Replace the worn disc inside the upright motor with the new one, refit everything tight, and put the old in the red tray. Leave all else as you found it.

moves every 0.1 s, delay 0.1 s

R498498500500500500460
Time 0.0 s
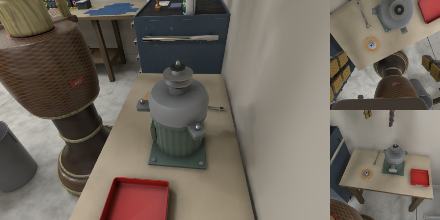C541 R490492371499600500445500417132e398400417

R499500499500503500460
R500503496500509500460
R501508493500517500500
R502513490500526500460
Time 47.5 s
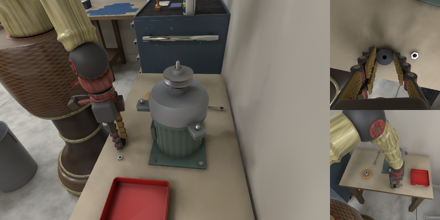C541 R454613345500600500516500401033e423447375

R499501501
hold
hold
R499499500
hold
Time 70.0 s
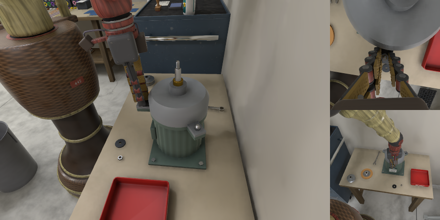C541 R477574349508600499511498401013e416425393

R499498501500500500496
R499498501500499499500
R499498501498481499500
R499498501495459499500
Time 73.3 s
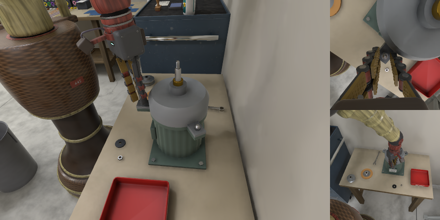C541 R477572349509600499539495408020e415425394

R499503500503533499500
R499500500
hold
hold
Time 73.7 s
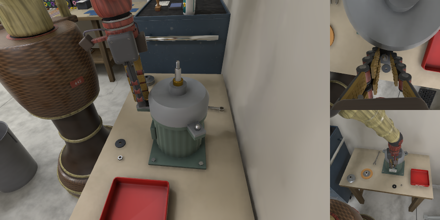C541 R477573349509600499511498401018e416426393

hold
R498499501500500500496
hold
R499498501500495500500
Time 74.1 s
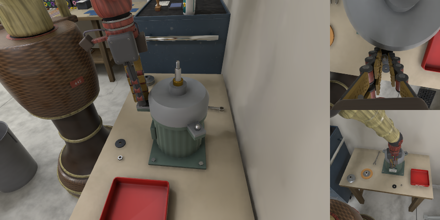C541 R477574349509600498511497401012e416426393

R498498501498475499500
R498498501495455499500
R498498501493446497500
R498498501492446497500
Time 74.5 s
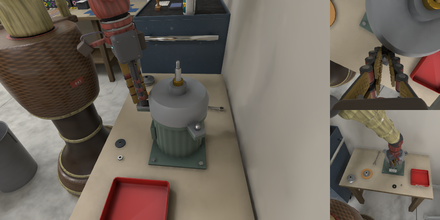C541 R477574349511599499551493414012e415425393

R498498501492445498500
R498498500491443500500
R498498500491442501500
R498498500491442501500
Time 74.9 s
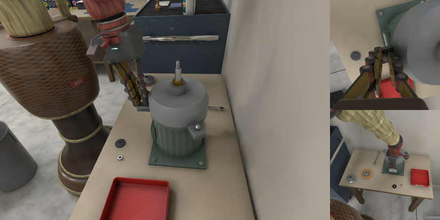C541 R477573349515599498596485478012e413425394

R499498500492442504500
R499499500493445506510
R499499500496463505508
R499499499498484502500
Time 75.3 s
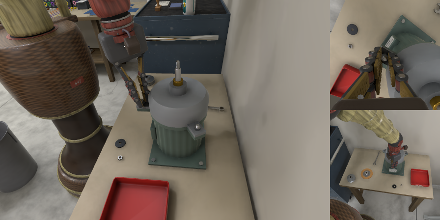C541 R477573349510600499584493554012e414427394

hold
hold
R499499499500501500500
R499498500500503500500
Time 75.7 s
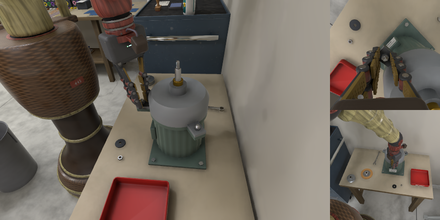C541 R477573349509600499580494560020e415427394

R499495500502521499500
R498491500504543499500
R497492500505555499500
R498495500505558499500
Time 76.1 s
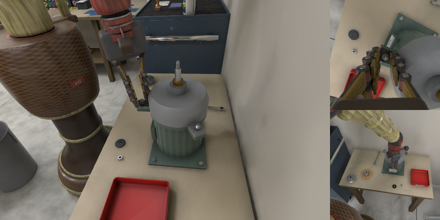C541 R477572349509600499597492523020e414426395

R498498500505558499500
R499498500505558499500
R500498497505558499500
R500500498506558499500
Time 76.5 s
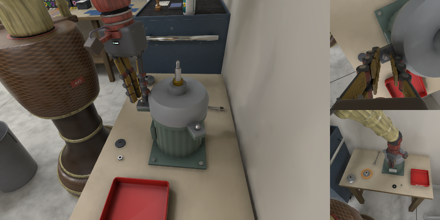C541 R477571350508600498582492443020e414425395

R500502499506558499500
R500505501505555499490
R499504501503537499500
R499501501501515499500
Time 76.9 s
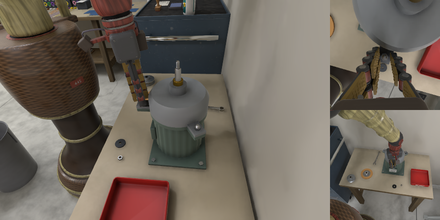C541 R477573349508600499517497401020e415426394

hold
hold
R499498501500500500496
hold
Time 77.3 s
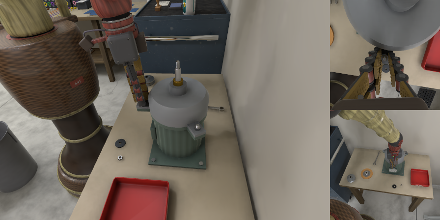C541 R477574349509600498511497401012e416426394

hold
R499498501500497500500
R499498501498479499500
R499498501496457499500
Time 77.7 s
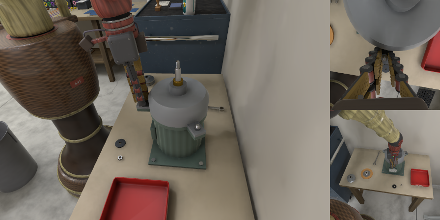C541 R477574349509600498515497401012e416426394

R498498501493447498500
R498498501492446497500
R498498501492445497500
R498498501492444500500
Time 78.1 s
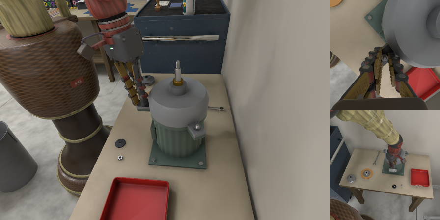C541 R477573349514599498577488437012e414426394

R498498500491443501500
R498498500491442501500
R499498500492442503500
R499498500493443506510
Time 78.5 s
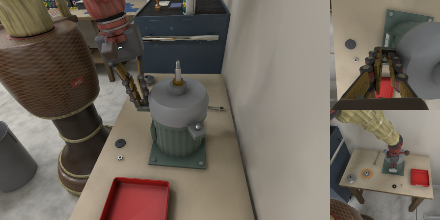C541 R477573349514599499596487526012e413426395

R499499500495459506508
R499499500498481503500
hold
hold
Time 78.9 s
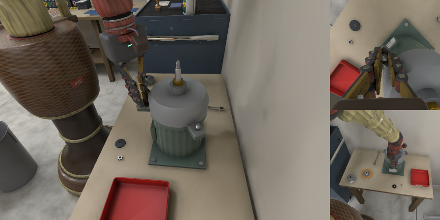C541 R477573349508600499580494560012e415427395

Re499505501
R499498499500501499500
R499495500501517499500
R498492500503539499500
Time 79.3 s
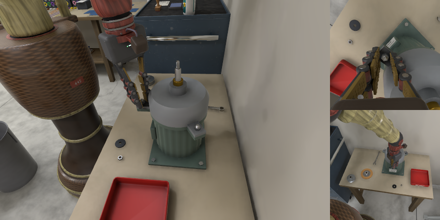C541 R477573349509600499582493557020e414428395

R498492500505553499500
R498495500505557499500
R498498500505558499500
R498499500505558499500
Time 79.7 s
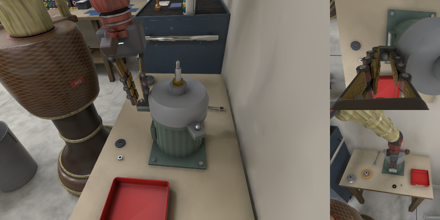C541 R477571350509600499599491486020e413426395

R500498497505558499500
R500499497506558499500
R500501499506558499500
R500505501506557499490
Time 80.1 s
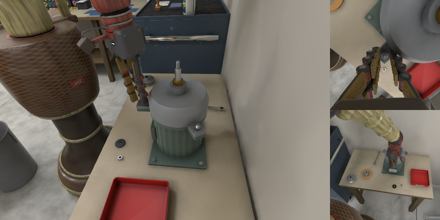C541 R477572349509600499555494417020e414426395

R500504501504541499500
R499501500501519499500
hold
R498499501
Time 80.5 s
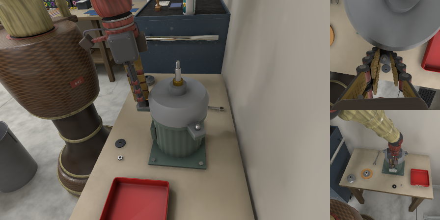C541 R477573349509600498511497401020e415427394

hold
R499499501501500500496
hold
R499499501500499500500
